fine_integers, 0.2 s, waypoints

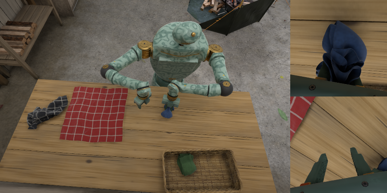R 502 -228 910, 1 -1 -100, -77 64 -1, 50. L 510 -51 836, 42 -10 -90, 23 97 0, 23. Base. Camera 978 -192 1900, -48 -2 -88, -6 100 1
50152,-22780,91017,-13401,28400,-156,4976,50984,-5118,83575,3091,26807,-676,2328,0,0,0

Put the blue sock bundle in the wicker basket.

50144,-22756,91002,-13404,28401,-153,4976,51164,-5041,85072,3077,26809,-664,2207,-7,1,3
